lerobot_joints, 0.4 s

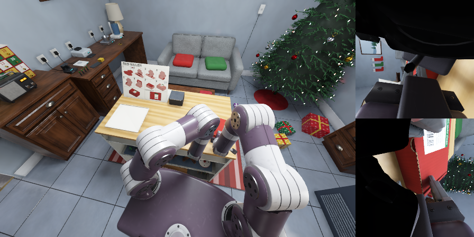R joints -23 31 33 117 24 -45 -90, 467 -86 850, 71 -2 -71, 71 -2 71, 72. L joints -38 33 42 110 35 -75 -87, 473 22 894, 94 -3 -34, -34 2 -94, 12. Torso joints 679. Base. Head 21 52. Camera 10 27 1548, 58 22 -78, 35 -94 0
{"right_j1.pos": -23.0, "right_j2.pos": 30.6, "right_j3.pos": 32.9, "right_j4.pos": 116.9, "right_j5.pos": 24.2, "right_j6.pos": -45.4, "right_j7.pos": -89.8, "right_grip.pos": 77, "left_j1.pos": -38.2, "left_j2.pos": 33.1, "left_j3.pos": 42.0, "left_j4.pos": 110.2, "left_j5.pos": 35.4, "left_j6.pos": -74.6, "left_j7.pos": -87.1, "left_grip.pos": 13, "t1.pos": 678.7, "forward.pos": 0.0, "left.pos": 0.0, "turn_left.pos": 0.0, "pan.pos": 20.6, "tilt.pos": 51.6}

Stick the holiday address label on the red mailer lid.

{"right_j1.pos": -22.4, "right_j2.pos": 31.5, "right_j3.pos": 32.3, "right_j4.pos": 116.1, "right_j5.pos": 23.8, "right_j6.pos": -42.3, "right_j7.pos": -90.3, "right_grip.pos": 75, "left_j1.pos": -33.4, "left_j2.pos": 34.8, "left_j3.pos": 37.7, "left_j4.pos": 105.5, "left_j5.pos": 31.9, "left_j6.pos": -67.0, "left_j7.pos": -91.3, "left_grip.pos": 0, "t1.pos": 678.0, "forward.pos": 0.0, "left.pos": -0.1, "turn_left.pos": 0.0, "pan.pos": 20.5, "tilt.pos": 51.6}
